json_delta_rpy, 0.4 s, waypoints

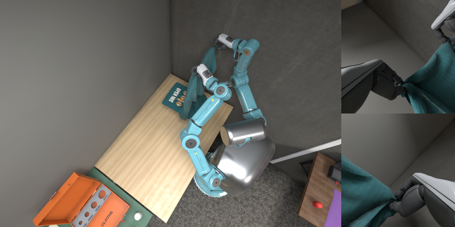R 572 -314 627, 56 0 -83, 83 0 56, 0, tips 15 28 123, 21 43 123, 4 44 124. L 521 -73 647, 66 -12 -74, -73 13 -67, 0, tips 16 -35 124, 22 -50 126, 4 -46 125. Base. Camera 196 435 1385, 30 -29 -91, -72 -69 -2

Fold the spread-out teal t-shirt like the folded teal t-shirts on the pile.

{"right": {"position": {"x": -0.5, "y": -2.7, "z": -0.2}, "rotation": {"roll": -0.1, "pitch": 0.0, "yaw": -0.2}, "thumb": {"thumb_x": 5.1, "thumb_y": 40.2, "thumb_z": -19.0}, "index": {"index_x": -3.2, "index_y": -22.5, "index_z": -13.9}, "middle": {"middle_x": 0.6, "middle_y": -10.5, "middle_z": -7.4}}, "left": {"position": {"x": -0.6, "y": -2.2, "z": 0.0}, "rotation": {"roll": -0.2, "pitch": -0.1, "yaw": -0.1}, "thumb": {"thumb_x": 4.6, "thumb_y": -40.4, "thumb_z": -22.0}, "index": {"index_x": -4.7, "index_y": 30.3, "index_z": -17.1}, "middle": {"middle_x": 2.2, "middle_y": 13.3, "middle_z": -8.5}}}
